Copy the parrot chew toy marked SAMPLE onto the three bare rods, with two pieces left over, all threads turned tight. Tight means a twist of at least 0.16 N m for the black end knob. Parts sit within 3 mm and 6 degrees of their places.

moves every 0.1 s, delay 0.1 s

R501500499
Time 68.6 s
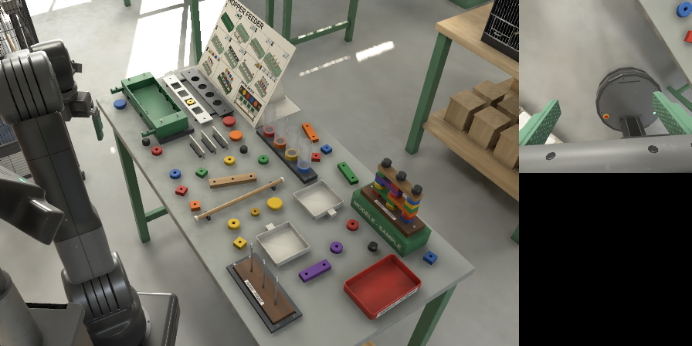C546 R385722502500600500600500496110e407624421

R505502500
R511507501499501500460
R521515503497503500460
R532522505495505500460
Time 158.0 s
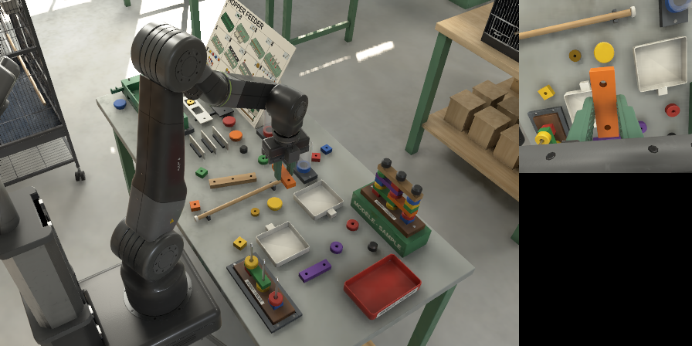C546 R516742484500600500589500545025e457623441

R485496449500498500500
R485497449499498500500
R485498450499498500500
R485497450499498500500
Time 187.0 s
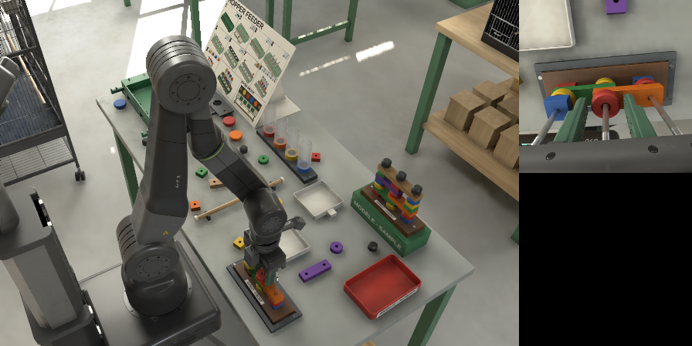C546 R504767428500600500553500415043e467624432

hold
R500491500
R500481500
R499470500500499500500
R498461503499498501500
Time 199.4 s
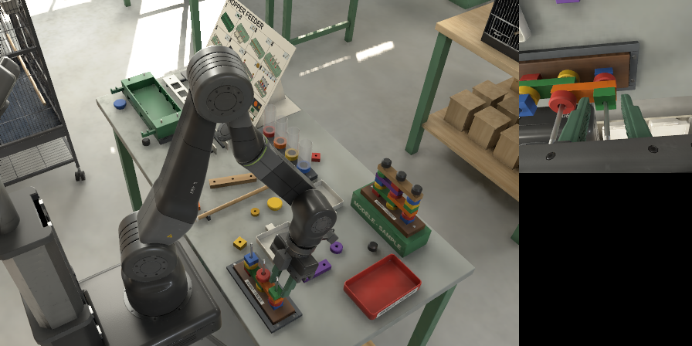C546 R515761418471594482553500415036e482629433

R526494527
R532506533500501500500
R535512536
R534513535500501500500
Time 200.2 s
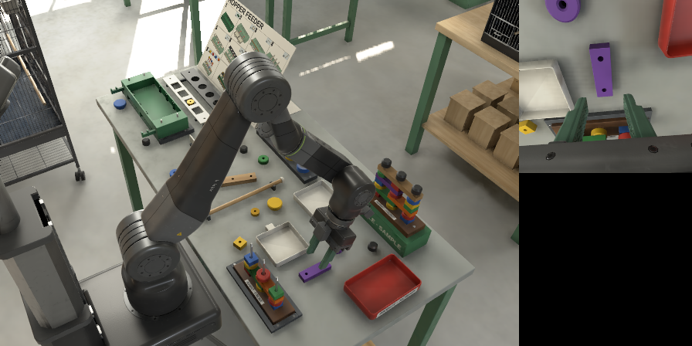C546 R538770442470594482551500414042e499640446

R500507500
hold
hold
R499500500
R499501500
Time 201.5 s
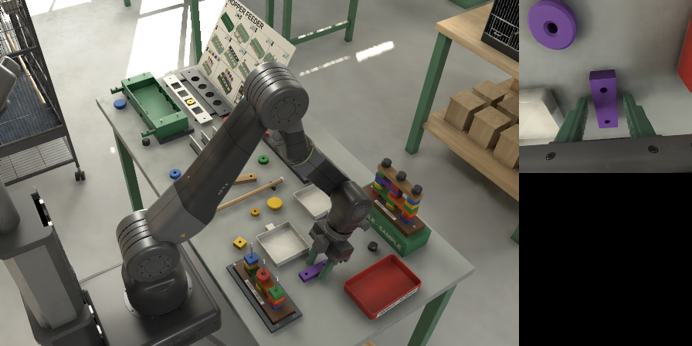C546 R538783442470594483551501414042e508648450

hold
R499500499500500499460
R499500499500500499460
R499499500500500500460
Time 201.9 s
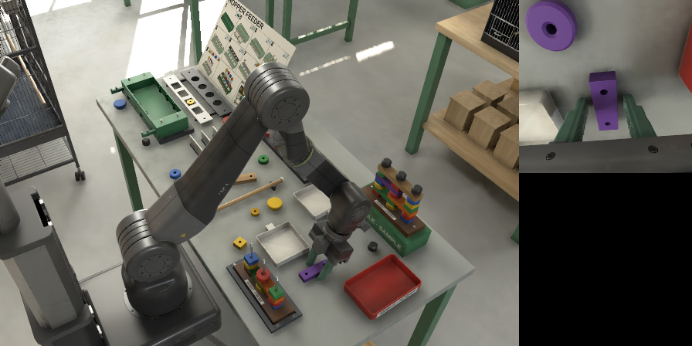C546 R538783442470594483551500414042e508649450

R499499500500500500466
hold
hold
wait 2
R500491500
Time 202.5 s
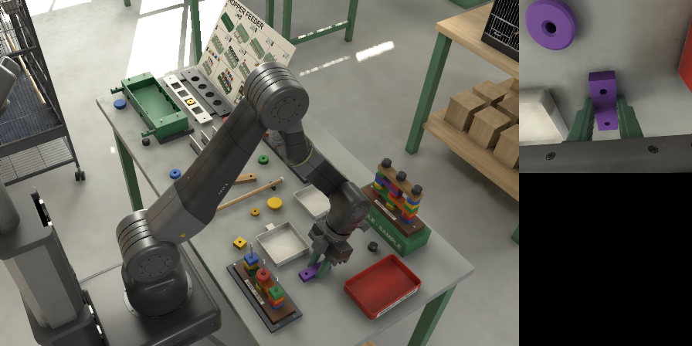C546 R538783442471594483551500414025e508648450

R499480500500501500500
R498466500500505500500
R497456500500511500500
R493455498500520501500
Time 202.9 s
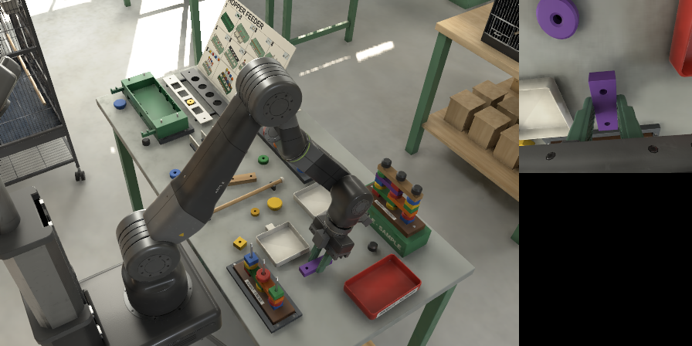C546 R538775442470594484548500412025e503643447

R488459495500527501500
R483464492500530500500
R476468489500531501500
R470474485500531501500
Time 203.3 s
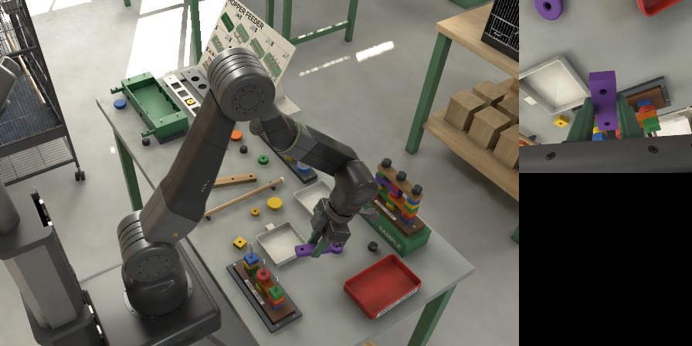C546 R532755440466594498507500400025e486631436

R466479481500531500500
R462481479500531500500
R460483478500530501500
R461485478500530501500
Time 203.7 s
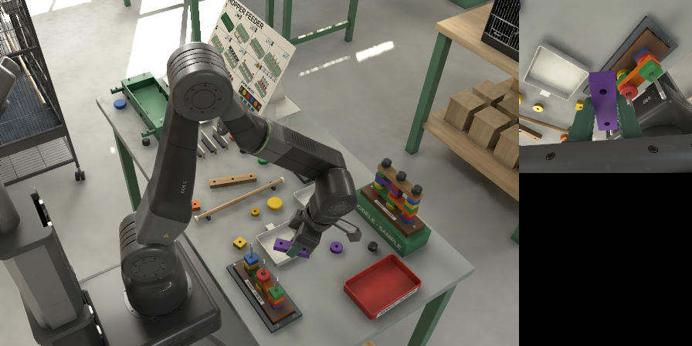C546 R516746431469594514459501409025e467623426

R464488480499530500500
R472499485499528500500
R482510490500525501500
R492514495500518501500
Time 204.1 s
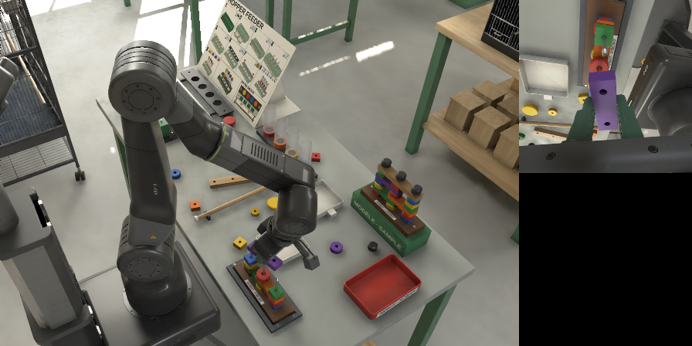C546 R502743424478594526424500435025e453621422

R498512498499511500500
R500506500
R499501501500501500500
hold
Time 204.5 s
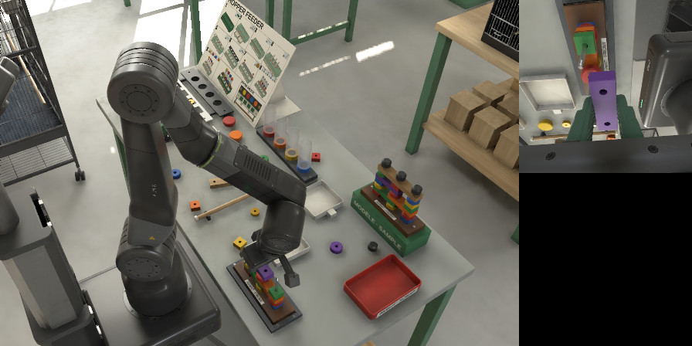C546 R501747423482594529415500447025e454621421

R500500500
R500500501
R500500508
R499501516
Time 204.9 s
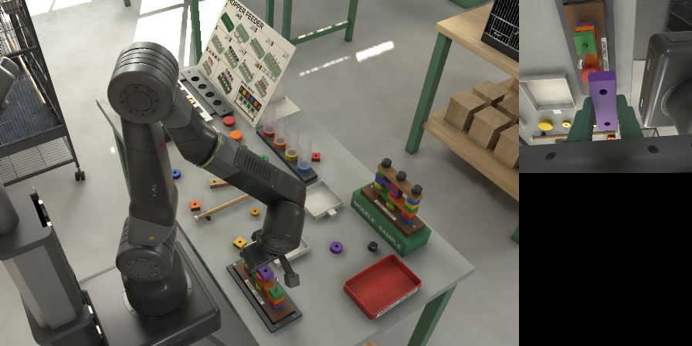C546 R501747423481594529415500447025e454621422

R498501522
R498502524
R498503518
R499505510
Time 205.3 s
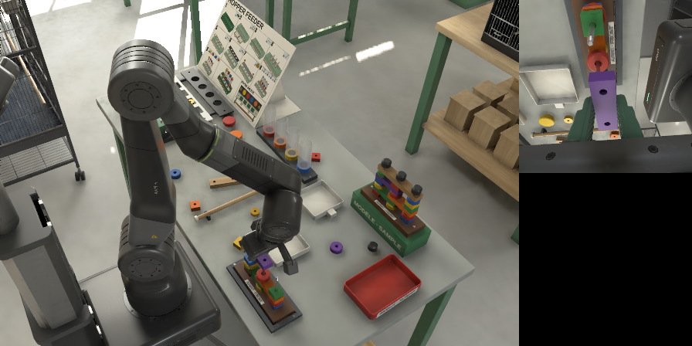C546 R501748431481594529415499447025e453621423

R500506504
R500506502
hold
R499501500
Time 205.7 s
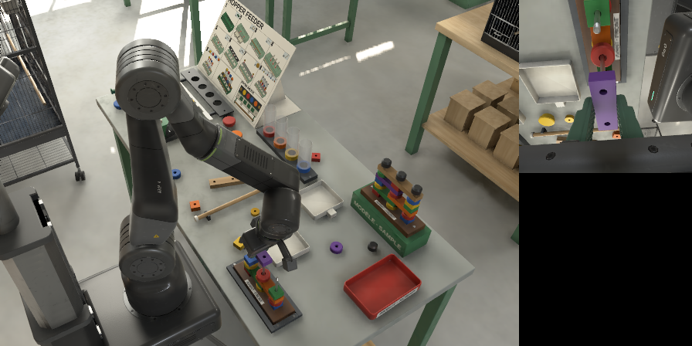C546 R501751434481594529415500447025e456621424

hold
hold
R500508500
R500516500
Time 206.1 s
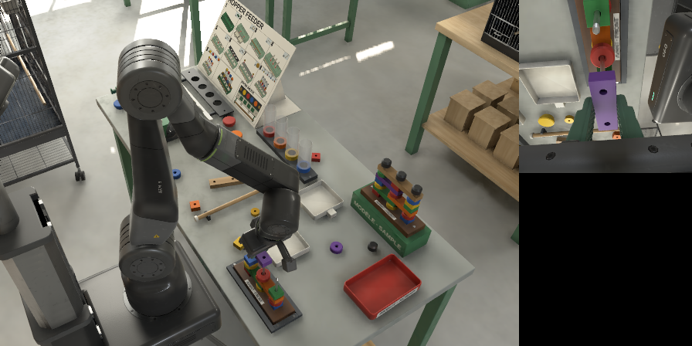C546 R501751434482594529415500447025e456621424

R500523500
R500525500
R500520500
R499512500500500499510
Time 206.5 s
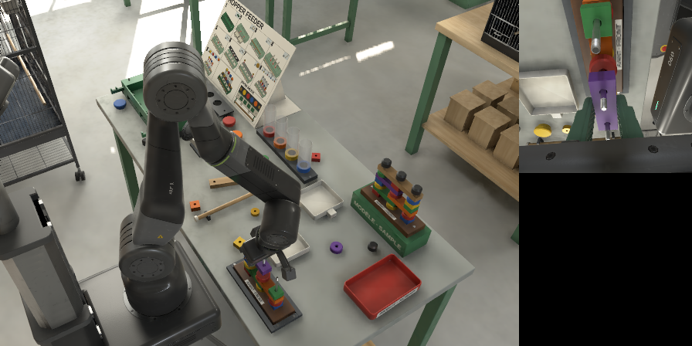C546 R501761434481594529415499447025e470624426

R499505500
R499501500500500500500
hold
hold
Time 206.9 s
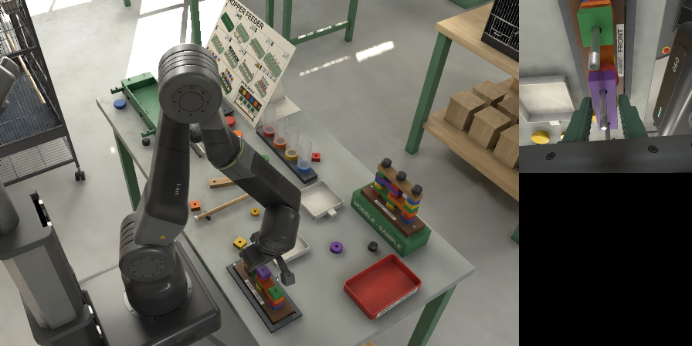C546 R501764434482594529415500447035e471625426

hold
R502490498
R503480495500498500500
R501471494500490500500
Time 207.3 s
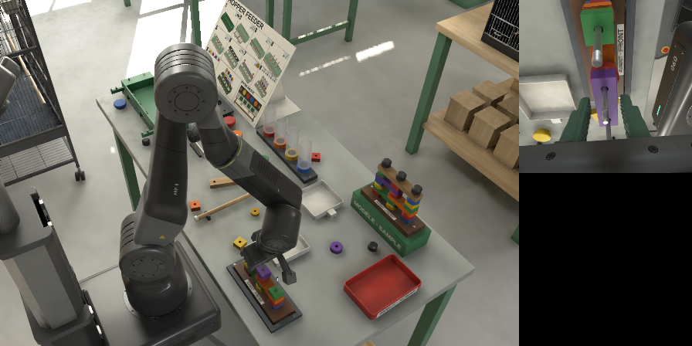C546 R501761433482594529415500447035e470624426

R499466498500480500500
R495472510500470500500
R489482523500463500508
R484491534500460500500
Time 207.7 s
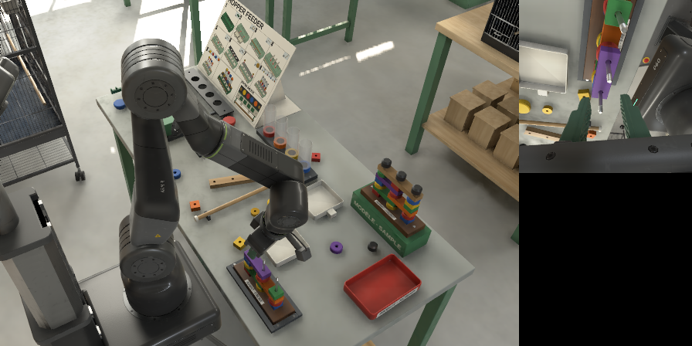C546 R499747437471594519446500416035e456621426

R482497539500459500500
R483501540500459501500
R484505538500459501500
R487512532501459500500
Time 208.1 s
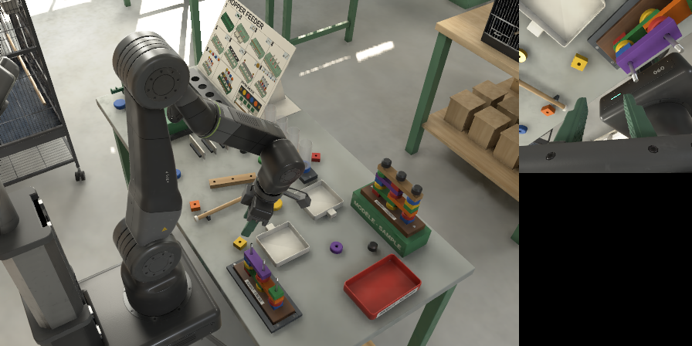C546 R493747452466594500498499400043e456621431

R490519525501459500500
R493527518501459501500
R496534512501461501500
R498538505501471500500
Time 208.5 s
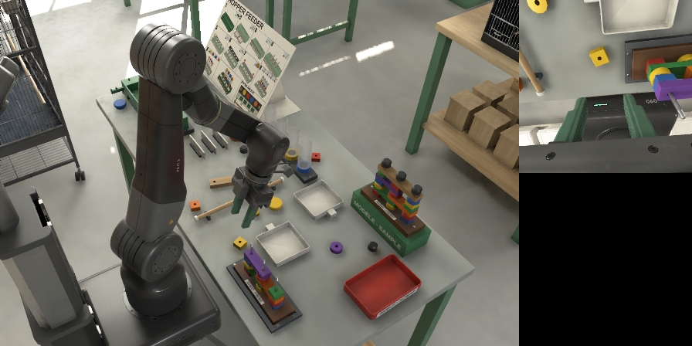C546 R489757462472594480558500418043e461624445

R499537501501482500500
R500528499500491500500
R500518499
R500509500
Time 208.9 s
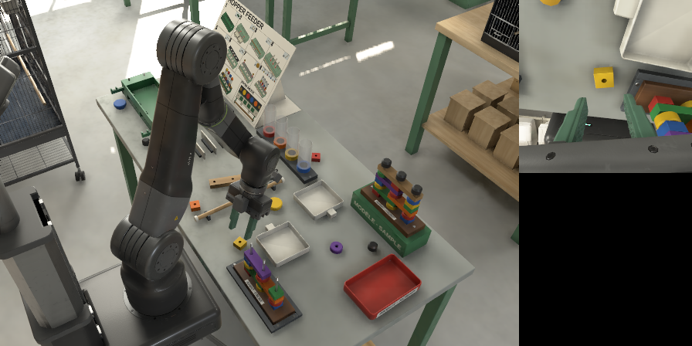C546 R489772463477594473576500435043e470632462

hold
hold
hold
hold
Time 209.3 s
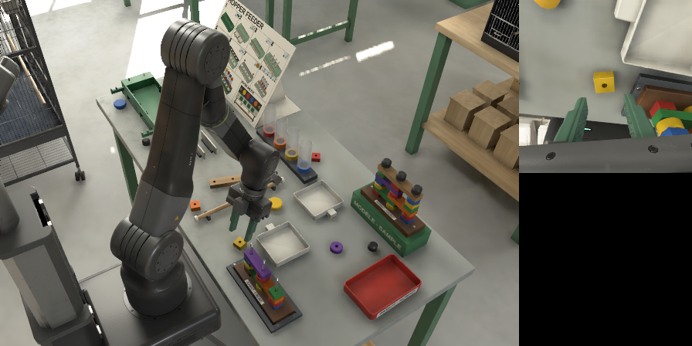C546 R489773463477594474576500435043e470632462

hold
R500499499
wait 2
R499500499
hold
R500501499
R500506500
R499512500
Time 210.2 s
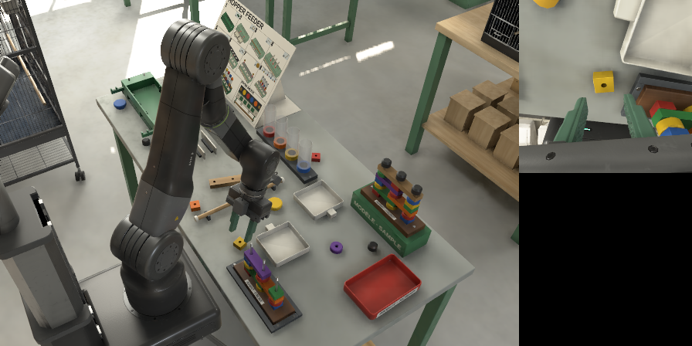C546 R489773463477594474576500435043e470632462

R499517500
R499519500
R500516499
R500511499
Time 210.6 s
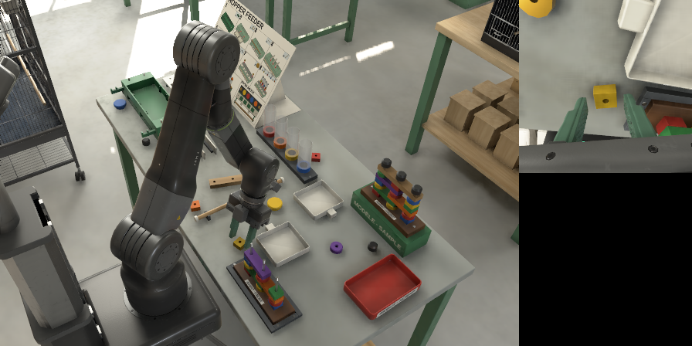C546 R489782463477594473576500435043e476638470

R499506499
hold
hold
R500499499501501500460
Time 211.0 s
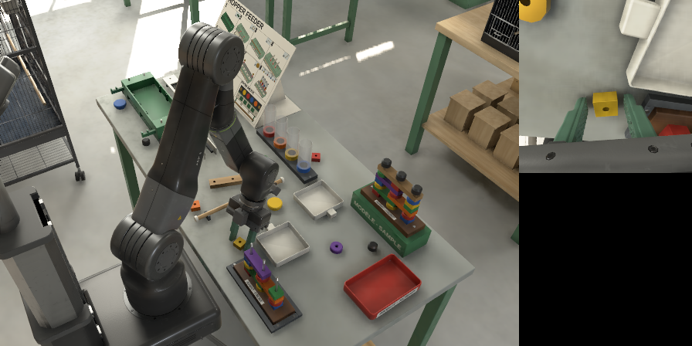C546 R489783463477594474576500435043e477639472

R500499499501501500460
R500500499500500500460
hold
R500500500500500500474
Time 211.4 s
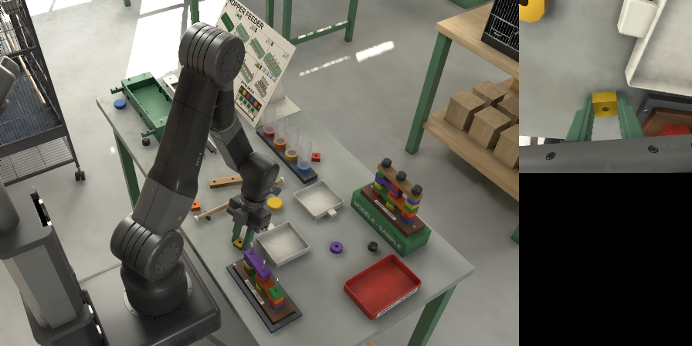C546 R489783463477594474575500434026e477639471

hold
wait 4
R499490499
R499478499
R499463499
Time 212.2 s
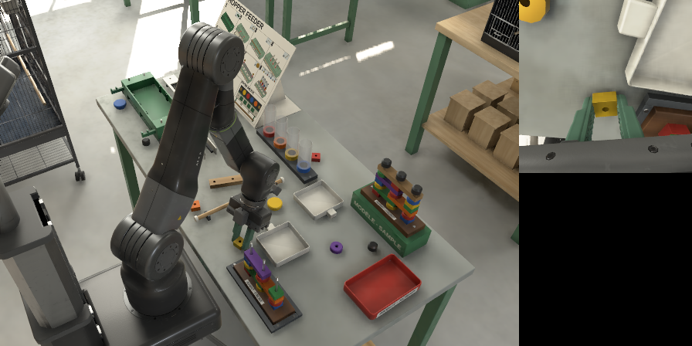C546 R489780463477594474575501434026e474636467

R500452499
R500447499
R500447498499501500500
R504449492499505500500
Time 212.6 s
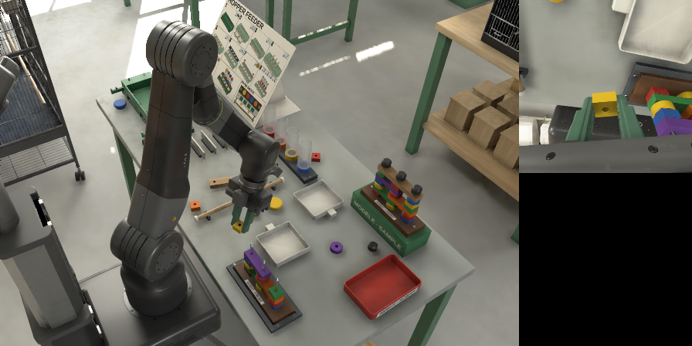C546 R489762463477594475575501434026e463627453

R510454483500508500500
R518468471500509501500
R525484461499508501500
R528498456499507500500
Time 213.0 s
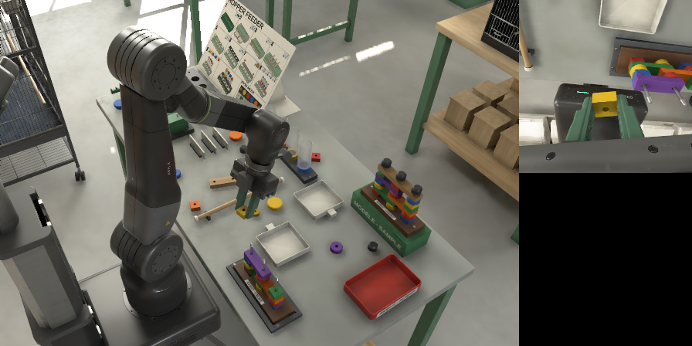C546 R495742454474594478567501426026e454621434

R529506455499507499500
R529508455499507500500
R529509455499506500500
R527508458499506499500
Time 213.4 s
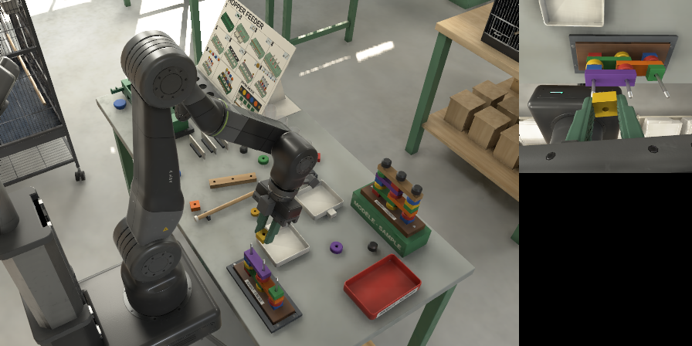C546 R505744437472594480560501420026e460622432

R523507463499505499500
R516506473499504500500
R510504483
R505502492
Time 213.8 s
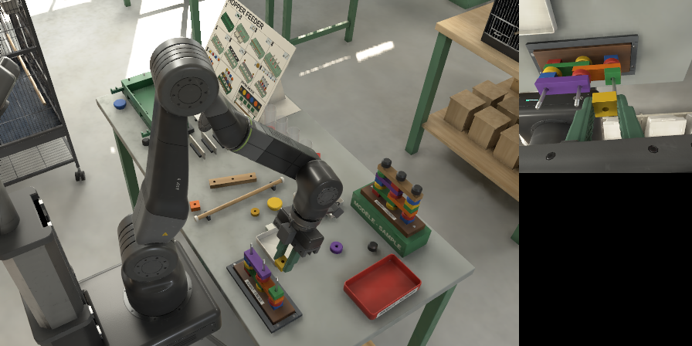C546 R515747421470594482554501416026e469624430

R501500498500500499500
hold
hold
hold
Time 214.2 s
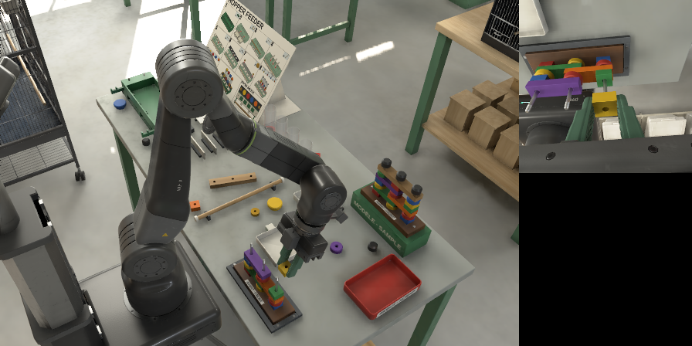C546 R517747419471594482553500415026e471625430

hold
R493501496
R487502492
R487504493
R492506496
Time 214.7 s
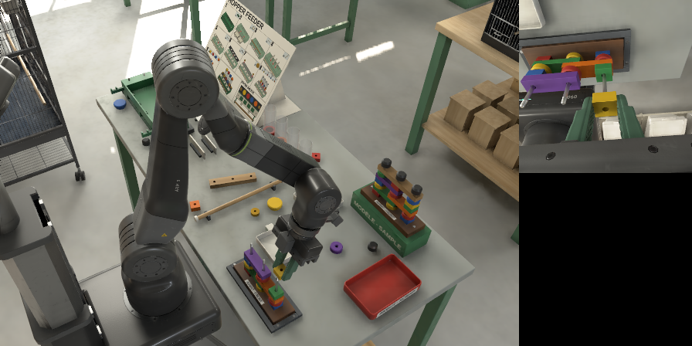C546 R513748416471594482553500415026e469624429

R496506498
R499506499
hold
hold
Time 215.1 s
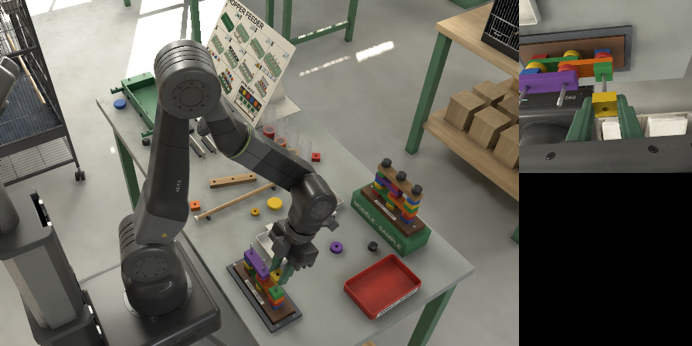C546 R512751416471594482553500415026e470624429

hold
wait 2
R499500501
hold
hold
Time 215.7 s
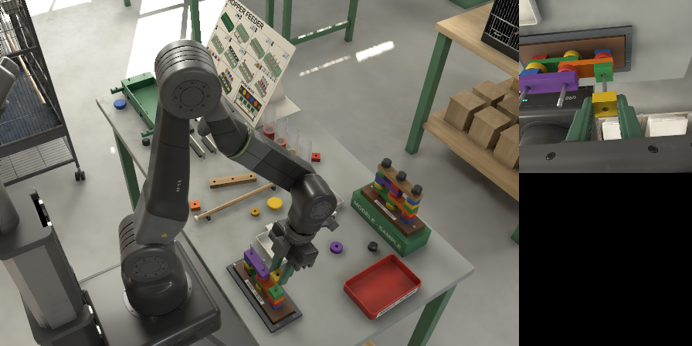C546 R512751416471594482553500415026e470624429

hold
R499508500
R499516500
R500523500
R500525500
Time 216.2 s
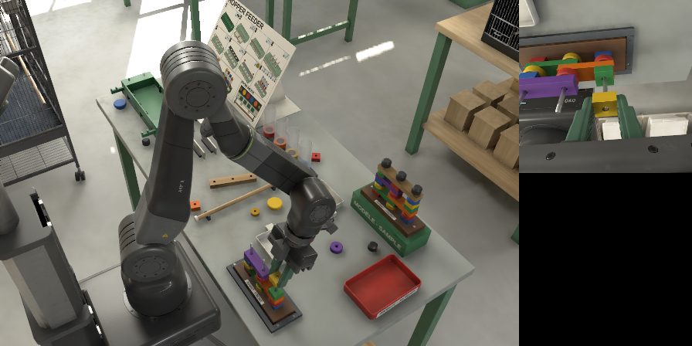C546 R512756416471594482553500415026e476626430

R499520500
R499512500500500500510
R499505501
hold
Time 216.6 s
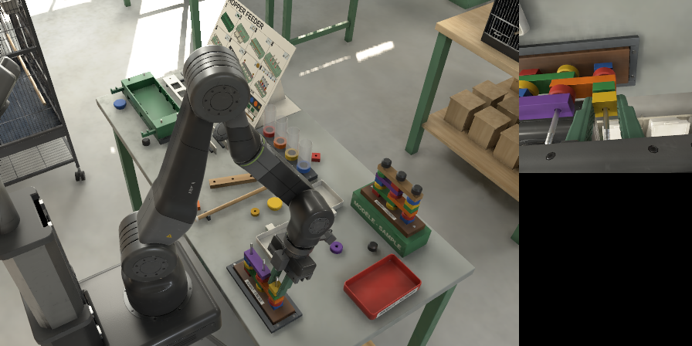C546 R512763416470594482553500415026e482629432

hold
hold
hold
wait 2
R502491501
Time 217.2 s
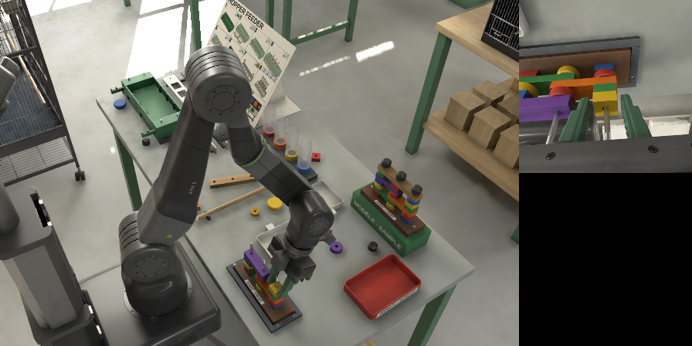C546 R512763416470594482553500415036e482629432

R505483504
R504479509500495500500
R502480515500489500514
R499489526500484500500
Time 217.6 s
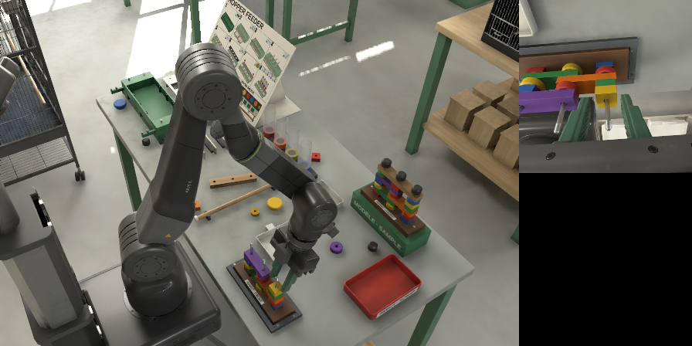C546 R513756419472594480558500418036e475626432

R497499537500480500500
R496504543500478500500
R496504544500478500500
R496504543501478500500
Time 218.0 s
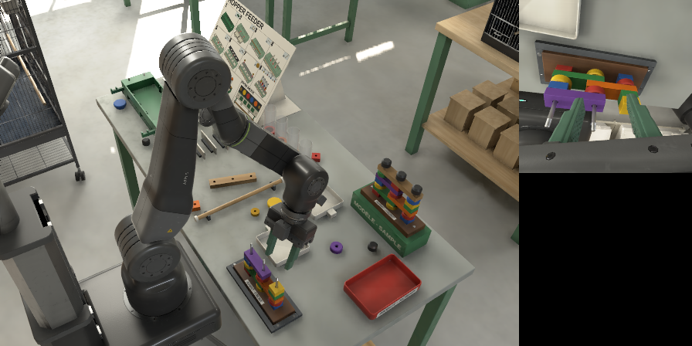C546 R513756436479594472580500440050e471626441

R496504543501478500500
R496504544501478500500
R496504544501478500500
R497504544500478500500
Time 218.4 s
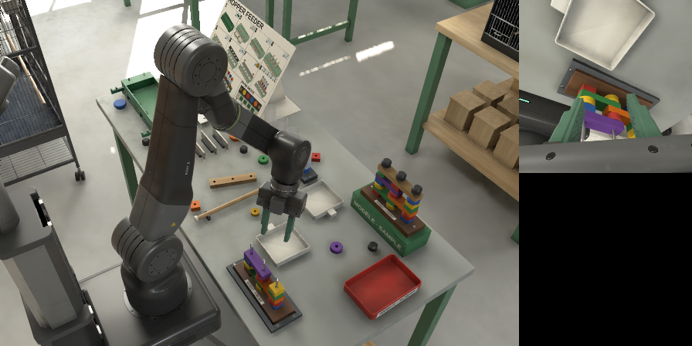C546 R511757453488594467594500466050e469627448

R497504544500478500500
R496504544501478500500
R497504544501478500500
R497504544501478501500
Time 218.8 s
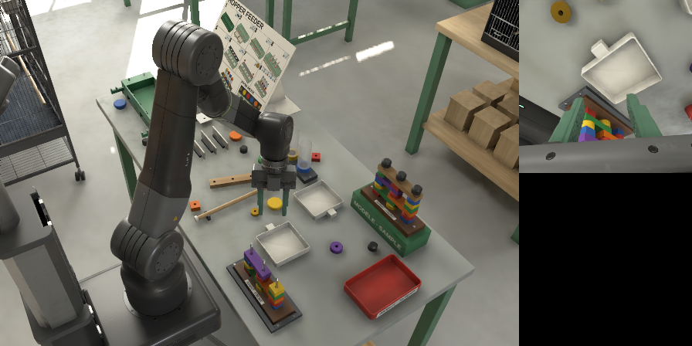C546 R510759475502594465600500504050e466631462

R497504544501478501500
R497503544501478500500
R496503545501478500500
R496504545501478500500
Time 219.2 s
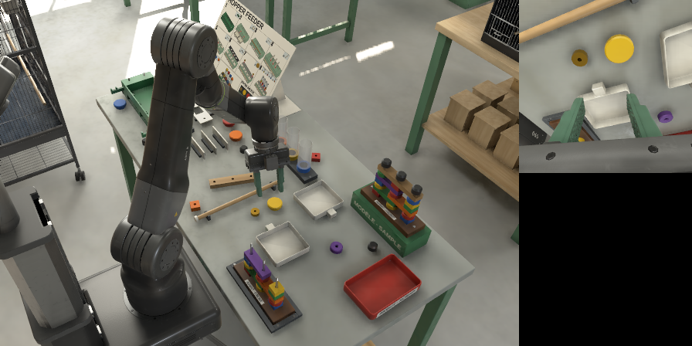C546 R509761493511594467594501533050e464634469

R497504544501478500500
R497503544501478500500
R496503545500478500500
R496504545500478500500
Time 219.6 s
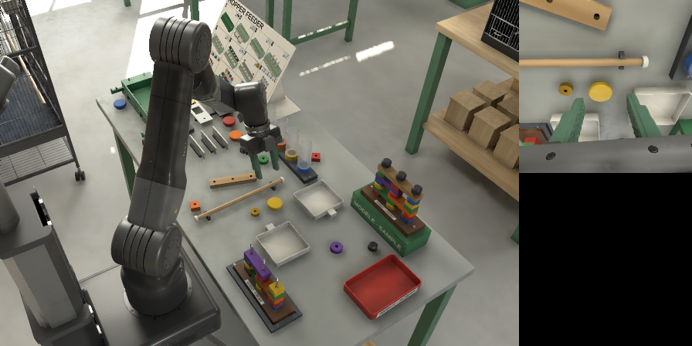C546 R508763516522594474575501566050e460640481

R496504545501478500500
R496503544501478500500
R496505542501478500500
R497512534501479500500
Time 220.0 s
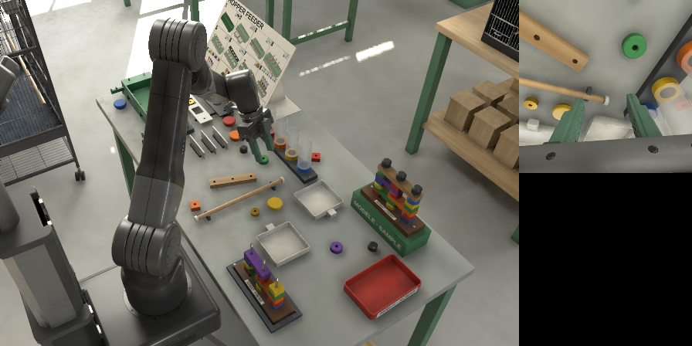C546 R506764534529594481552501586050e458644487

R498518523501481500500
R499516512501486500500
R500512503501491500500
R500506499
